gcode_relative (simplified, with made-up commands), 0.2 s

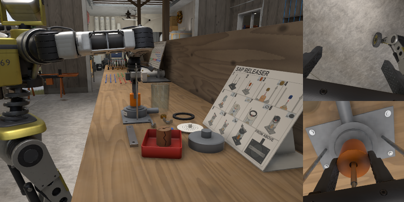R 467 -141 114, 0 -1 -100, -56 -83 1, 52. L 160 553 251, 0 0 -100, 0 -100 0, 110. Base. Camera -244 -986 342, 68 70 -23, 71 -70 -1

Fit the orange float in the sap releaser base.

T1 G91 G1 X0.3 Y0.0 Z-6.8 A0.0 B0.0 C0.0 S42.4
